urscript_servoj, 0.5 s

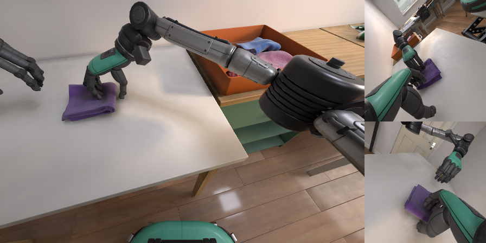R joints 105 0 -77 62 116 -62 -50, 540 215 822, -6 23 -97, -23 94 24, 43, tips 15 18 125, 21 76 125, 4 76 125, -12 77 122, -27 79 109. L joints -29 96 66 91 129 -90 -65, 492 394 890, 0 0 -100, -23 97 0, 66, tips 15 -6 124, 21 -88 125, 4 -88 125, -12 -88 121, -27 -88 110. Torso joints 82. Base. Head 0 32. Camera 244 0 1088, 60 0 -80, 0 -100 0
servoj([1.8347, 0.0053, -1.3498, 1.0843, 2.0199, -1.0831, -0.8786]) # right
rq_move(140) # right
set_thumb([0.015, 0.018, 0.125]) # right
set_index([0.021, 0.076, 0.125]) # right
set_middle([0.004, 0.076, 0.125]) # right
set_ring([-0.012, 0.077, 0.122]) # right
set_little([-0.027, 0.079, 0.109]) # right
servoj([-0.5107, 1.6735, 1.1483, 1.5944, 2.2483, -1.5704, -1.1343]) # left
rq_move(79) # left
set_thumb([0.015, -0.006, 0.124]) # left
set_index([0.021, -0.088, 0.125]) # left
set_middle([0.004, -0.088, 0.125]) # left
set_ring([-0.012, -0.088, 0.121]) # left
set_little([-0.027, -0.088, 0.110]) # left
set_torso([0.082])
set_base([0.000, 0.000, 0.0000])
set_head([-0.0014, 0.5589])

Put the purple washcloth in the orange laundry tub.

servoj([1.8224, 0.0137, -1.3451, 1.0968, 2.0178, -1.0723, -0.8859]) # right
rq_move(161) # right
set_thumb([0.015, 0.022, 0.125]) # right
set_index([0.021, 0.071, 0.125]) # right
set_middle([0.004, 0.071, 0.125]) # right
set_ring([-0.012, 0.072, 0.122]) # right
set_little([-0.027, 0.074, 0.109]) # right
servoj([-0.5105, 1.6741, 1.1486, 1.5934, 2.2486, -1.5709, -1.1344]) # left
rq_move(80) # left
set_thumb([0.015, -0.007, 0.124]) # left
set_middle([0.004, -0.087, 0.125]) # left
set_little([-0.028, -0.089, 0.110]) # left
set_base([0.000, 0.000, -0.0004])
